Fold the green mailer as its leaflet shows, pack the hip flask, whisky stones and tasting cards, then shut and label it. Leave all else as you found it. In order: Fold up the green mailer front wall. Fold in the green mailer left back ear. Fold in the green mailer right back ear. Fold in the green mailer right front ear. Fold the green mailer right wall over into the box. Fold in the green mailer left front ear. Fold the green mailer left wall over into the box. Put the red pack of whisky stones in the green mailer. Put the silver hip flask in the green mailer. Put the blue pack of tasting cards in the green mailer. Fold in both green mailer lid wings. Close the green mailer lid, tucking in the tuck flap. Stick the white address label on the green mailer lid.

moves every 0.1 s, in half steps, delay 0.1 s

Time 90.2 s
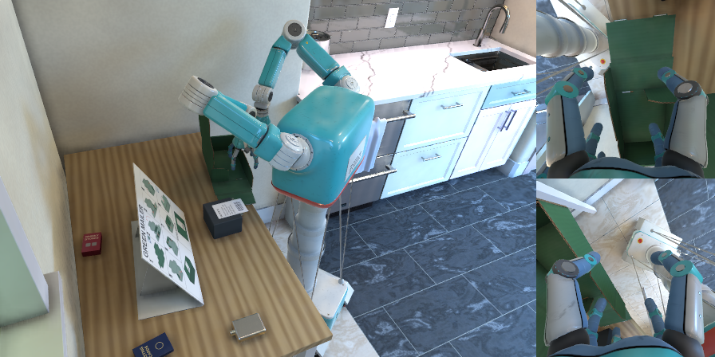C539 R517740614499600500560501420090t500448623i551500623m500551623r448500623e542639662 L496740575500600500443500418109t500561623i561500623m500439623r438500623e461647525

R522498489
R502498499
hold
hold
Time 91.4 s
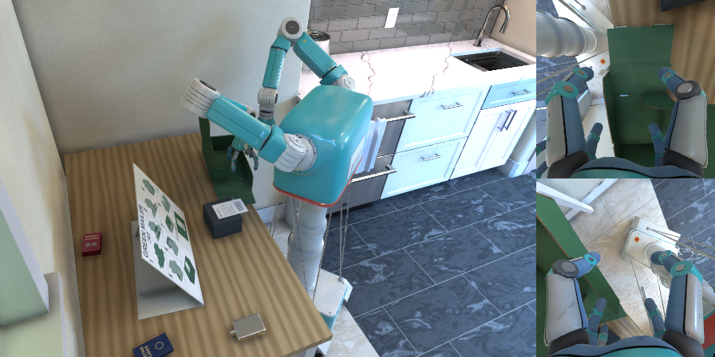C539 R516740610500600501562501422090t500448623i551500623m500551623r448500623e537638660 L495740571500600500448500414109t500561623i561500623m500439623r438500623e463647521

R499498498 L501498498 B502504541
B502505545
B502506549
B502508554
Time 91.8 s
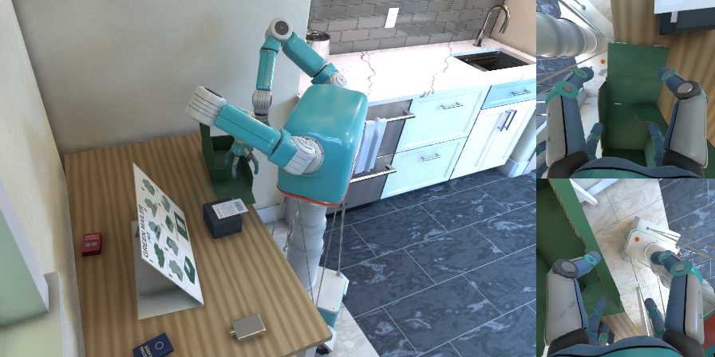C539 R510740603500600501573501432090t500448623i551500623m500551623r448500623e522638654 L495740561500600500462500408109t500561623i561500623m500439623r438500623e471647506

B502510558
B502512562
B502514565
B502516567
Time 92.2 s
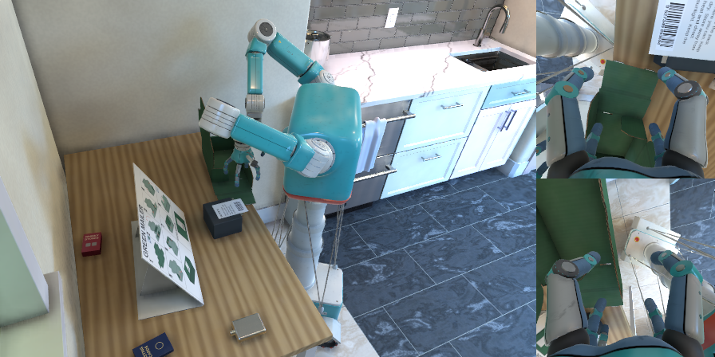C539 R502740592499600501585501448090t500448623i551500623m500551623r448500623e504638645 L496740548500600500481500402109t500561623i561500623m500439623r438500623e484647489

L499498498 B502518568
R499498498 B502521571
B502523572
B502526572
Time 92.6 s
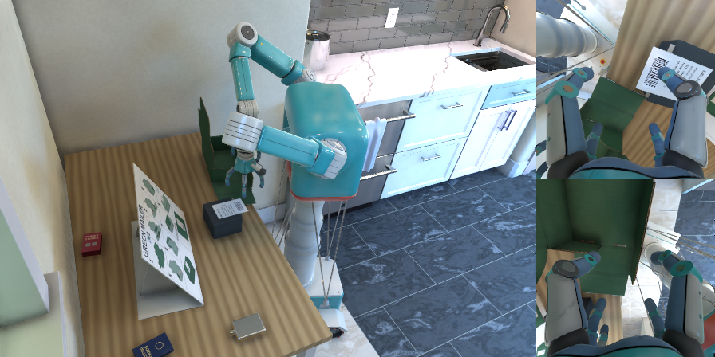C539 R496740577499600501595501470090t500448623i551500623m500551623r448500623e485638629 L500740533500600500505500400109t500561623i561500623m500439623r438500623e502647473

B502529571
B502532566
B502535566
B502538564
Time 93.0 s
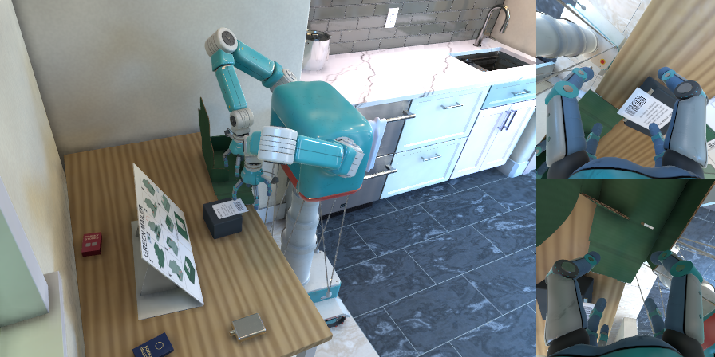C539 R492740562499600500600501492090t500448623i551500623m500551623r448500623e471638612 L506740520500600500528500404109t500561623i561500623m500439623r438500623e520647463

B501540564
B500543562
B501547561
B502549561
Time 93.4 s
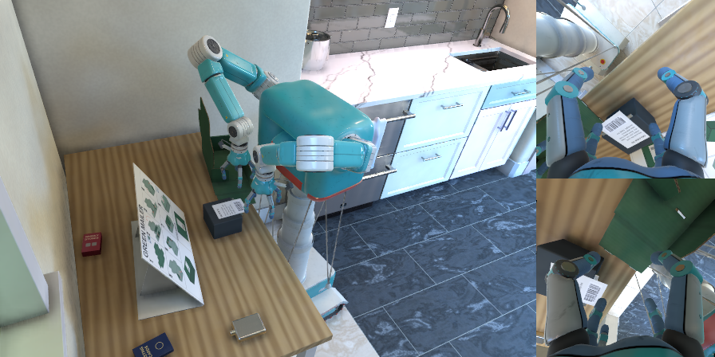C539 R493740543499600500598501520090t500448623i551500623m500551623r448500623e458638583 L518740507500600500553500415109t500561623i561500623m500439623r438500623e549647455

B504552562
B506554562
R502498499 L502498499 B508557562
B510558552
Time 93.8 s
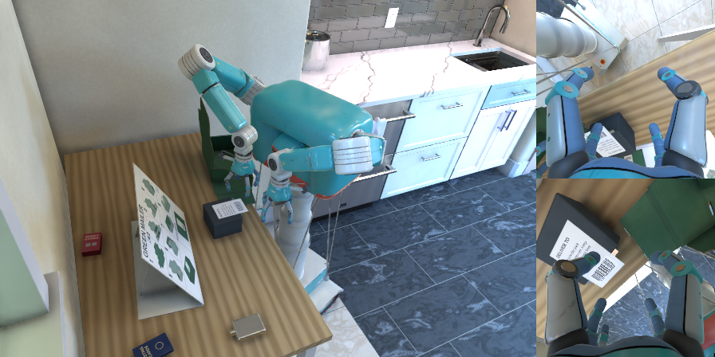C539 R498740528499600500591501542090t500448623i551500623m500551623r448500623e455638559 L531740499500600500571500429109t500561623i561500623m500439623r438500623e573647456

R500498500 B510560548
B509562543
B509564537
B508566532
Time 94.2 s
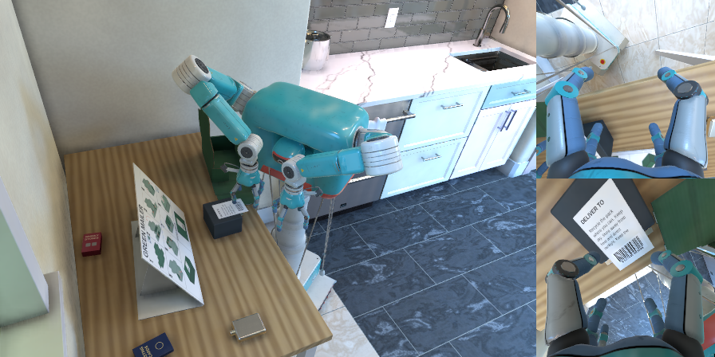C539 R503740516499600500581501558090t500448623i551500623m500551623r448500623e455638538 L541740492500600500583500444109t500561623i561500623m500439623r438500623e590647458

B507567528
B506569522
B506571516
B505572511
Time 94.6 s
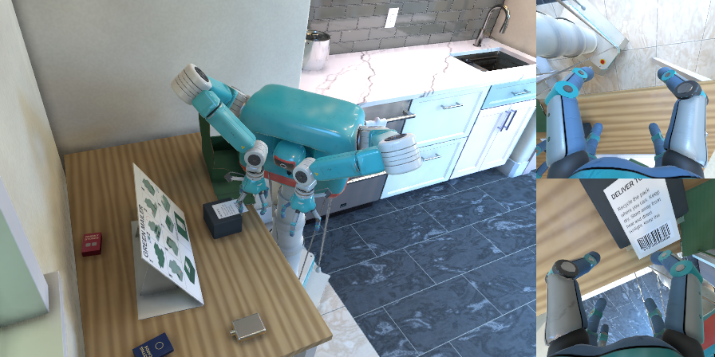C539 R508740507499600500573501568090t500448623i551500623m500551623r448500623e457638522 L548740489500600500590500455109t500561623i561500623m500439623r438500623e602647462

B504573505
B503574499
B502575493
B502576488
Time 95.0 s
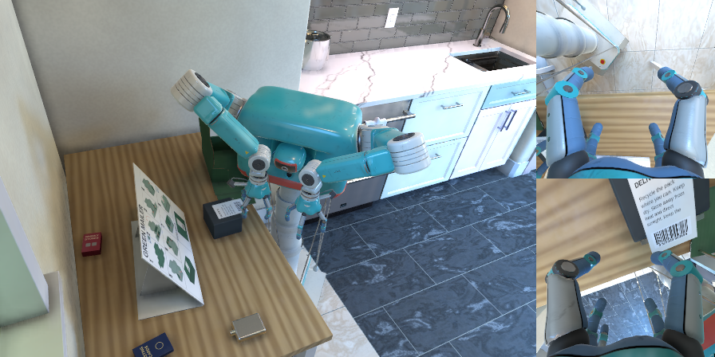C539 R509741503499600500570501572090t500448623i551500623m500551623r448500623e458638517 L550740487500600500591500460109t500562623i561500623m500439623r438500623e605647463

L499496502
hold
hold
hold
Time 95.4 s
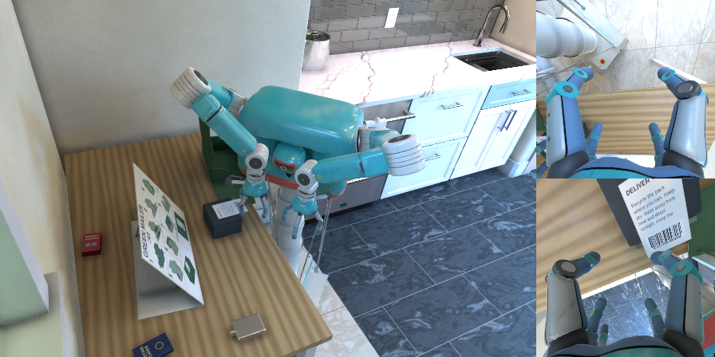C539 R507740505499600500573501568090t500448623i551500623m500551623r448500623e456638521 L547740487500600500589500455109t500561623i561500623m500439623r438500623e601647460

hold
hold
hold
R496498501
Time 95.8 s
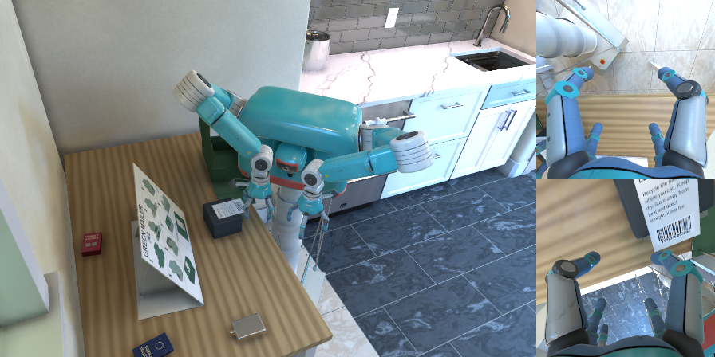C539 R510741502499600500568501573090t500448623i551500623m500551623r448500623e459638514 L552740486500600500592500461109t500562623i561500623m500439623r438500623e607647463

L499496504500502500500
hold
L504498501500498500500 B501499507
B500499500
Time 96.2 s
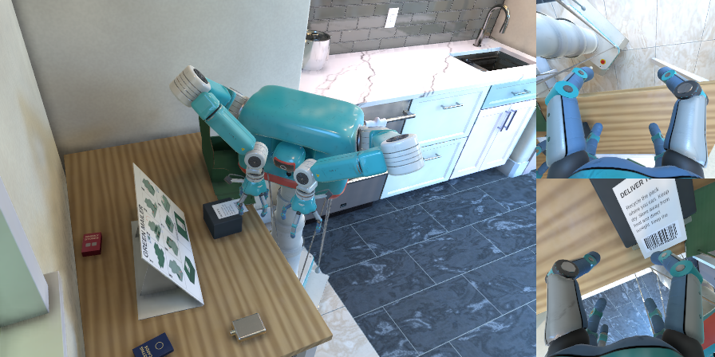C539 R508740506499600500573501568090t500448623i551500623m500551623r448500623e456638521 L548740488500600500589500455109t500562623i561500623m500439623r438500623e601647460

B494500489
B486500481
L505494509 B482499474
L501496504 B478498464
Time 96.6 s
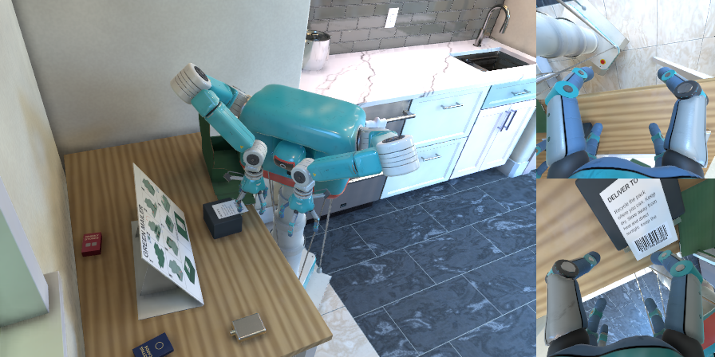C539 R506740513499600500577501563090t500448623i551500623m500551623r448500623e457638531 L546740492500600500586500450109t500562623i561500623m500439623r438500623e597647461

R498500499 B474497451
L498498501 B470497440
R501496504 L501498502 B467496430
R501496504 B464495421
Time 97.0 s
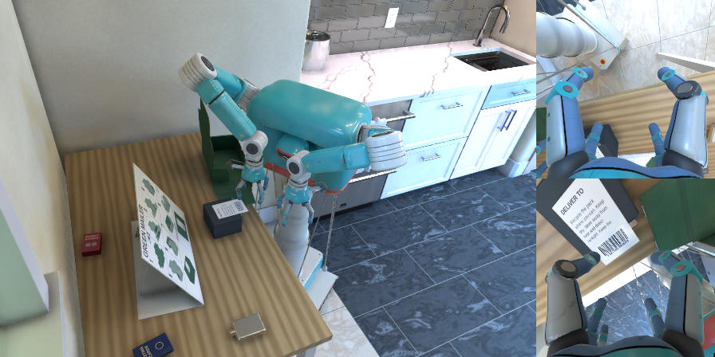C539 R506740529499600500585501552090t500448623i551500623m500551623r448500623e460638555 L542740504501600500579500438109t500562623i561500623m500439623r438500623e589647466

L500498500500502500500 B462494410
L498498501 B460494399
R498498501 B458494390
R501498502500502500500 B457492391
